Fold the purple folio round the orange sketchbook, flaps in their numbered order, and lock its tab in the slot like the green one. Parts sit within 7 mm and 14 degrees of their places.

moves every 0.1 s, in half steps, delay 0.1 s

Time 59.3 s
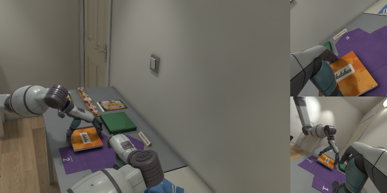C524 R481645434474582551463443573040t522517645i522600646m508554593e421636325 L443669496499600504411501454119t521519648i530368652m506366652e318649520

L570498442
L566500445
L556506450t500496501i500505502
L542506463
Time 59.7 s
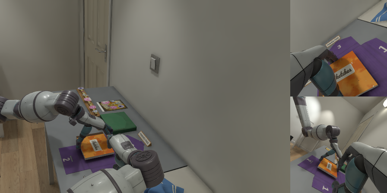C524 R481645434474582551463443573040t522517645i522600646m508554593e421636325 L457669484499600504411501453119t521519648i530367652m506366652e333650511

L527508477e523496486
L513506491
L504504498
hold
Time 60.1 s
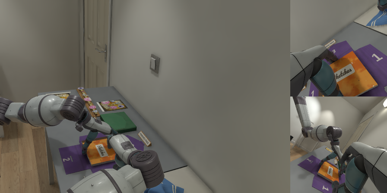C524 R481645434474582551463443573040t522517645i522600646m508554593e421636325 L462671480499600504411501453119t521518648i530367652m506366652e336649508

hold
hold
L498502499
L497506501
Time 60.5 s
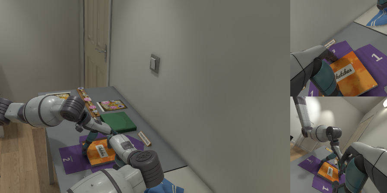C524 R481645434474582551463442573040t522517645i522600646m508554593e421636325 L462671479499600504411501454119t521518648i530367652m506366652e336649508

L497508501
L498508499
L498508499
L500508500
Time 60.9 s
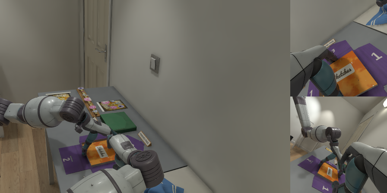C524 R481645434474582551463442573040t522517645i522600646m508554593e421636325 L462672479500600504412502453119t521518648i530367652m506366652e335650508

L500508500
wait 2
L500508500t500498500i500503501m500501500
Lt500501500i500501500m500501500
Li500499500m500499500
Lt500501499i500499499m500499499
Lt500501499i500499499m500498499
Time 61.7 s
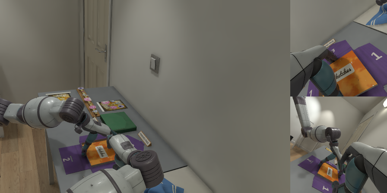C524 R481645434474582551463442573040t522517645i522600646m508554593e421636325 L462673479500600504412502453119t521520648i530365651m506366652e335650508

Li500496498m500498499
Lt500505498i500491495m500494497
Lt500510494i500487489m500488493
Lt501511492i500491490m500488491
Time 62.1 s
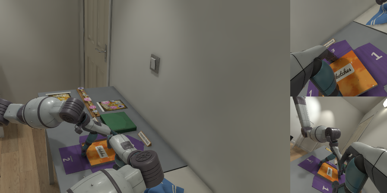C524 R481645434474582551463442573040t522517645i522600646m508554593e421636325 L462673479500600504412502453119t521526645i530359649m506359648e335650508

Lt501510492i500491492m500494496
Lt500503498i500498499m499500500
Lt500498501m500502502
Li500503502
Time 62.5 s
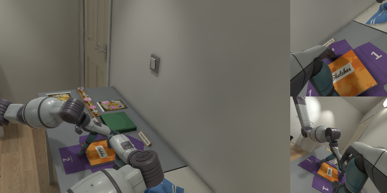C524 R481645434474582551463442573040t522517645i522600646m508554593e421636325 L462674479499600504411501454119t522532641i530353643m505354644e335650508

hold
hold
hold
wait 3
L500496500
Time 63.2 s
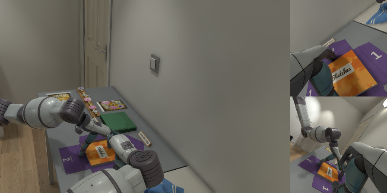C524 R481645434474582551463442573040t522517645i522600646m508554593e421636325 L462673479499600504411501454119t522530642i530355643m506354645e335650508

L500488500
L500480500
L500466500
L500450500
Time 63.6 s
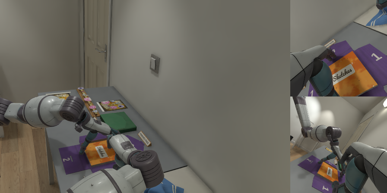C524 R481645434474582551463442573040t522517645i522600646m508554593e421636325 L462668479499600504411501454119t522530642i530355643m506354645e336649508

L500442500
L500450500
L500466500
L500484500
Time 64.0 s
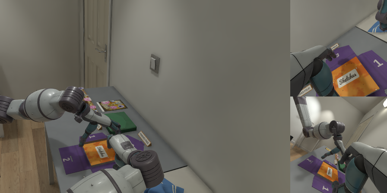C524 R481645434474582551463442573040t522517645i522600646m508554593e421636325 L462659479500600504411501453119t522530642i530355643m506354645e340647509

hold
hold
Lt500499501i500501501m500502500
Lt500496503i497504504m500521503
Lt500492506i494510507m500564491
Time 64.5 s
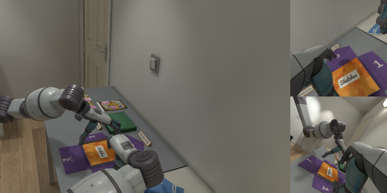C524 R481645434474582551463442573040t522517645i522600646m508554593e421636325 L462659479499600504411501454119t522528643i529356645m506361646e340646509

Lt502488508i493514508m502580465
Lt502488507i495512506m503562449
Lt500492504m503527460
Lt498496501i499503501
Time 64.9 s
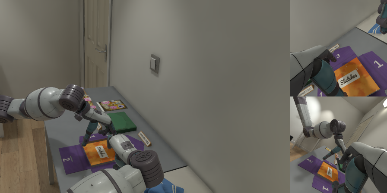C524 R481645434474582551463442573040t522517645i522600646m508554593e421636325 L462659479499600504411501454086t523515652i522371653m509445597e340646509

Lm500502494
hold
L499500502500502500500t500494502i500504501
L497498505499508497500t500491502i499508502
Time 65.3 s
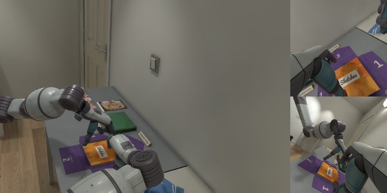C524 R481645434474582551463442573040t522517645i522600646m508554593e421636325 L462659479499600504411501454083t521513652i522372653m508446594e340646509

R499502502 L491498511497516493500t500489501i499510501e473496528
R498504503 L485496519496524491500t500490500i500507500
R497504505 L481494523496530488500t500490500i500507499
R497504505 L479494525494532484500t500490500i500507499
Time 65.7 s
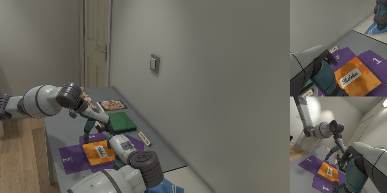C524 R481646435474582551463442573040t522517645i522600646m508554593e421636325 L459658483507600501404507471060t522497654i521387655m508446593e331646517

R495506504 L478494527494534484500t500490500i500509500
R495510504 L478496527492536486500t500491497i500510496
R495510504 L478494527492536486500t501491492i501509492
R494510506 L478496527492536486500t501492499i501508501m500500498
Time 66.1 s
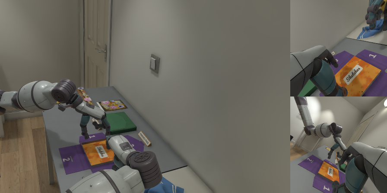C524 R480648436474582551463442573040t522517645i522600646m508554593e420637326 L455657488517598494401516496041t522484649i522400649m508446593e318644526

R493512507 L480494528494534484500t500502502i500499499m500500499
R492514509 L480496528492534486500t499501499i500500496
R492516509 L481496526492536486500t499503501m500500501
R492516509 L480494528492536486500t499500497
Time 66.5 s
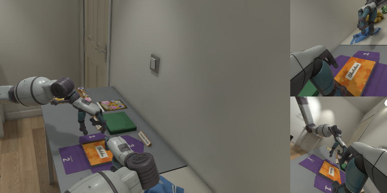C524 R478651438474582551463442573040t522517645i522600646m508554593e419638326 L451656493524596485406527520042t522486651i522401647m508446593e307639535

R492518509 L480496528492536486500t500496496i500501500
R491520511 L480496528492536486500t498497495i499500500
R491520511 L482496529492534486500t500499496i499500500
R491518511 L483496530494534487500i500500499
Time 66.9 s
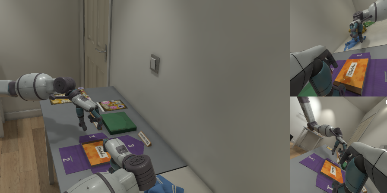C524 R476655440474582551463443573040t522517645i522600646m508554593e418640327 L447654499529592474417538542039t521483645i522401647m508446593e301633541

R492516509 L482498529494536487500
R492514509 L482498529492536486500
R492514509 L483496527492536486500
R493514507 L481496526494536487500
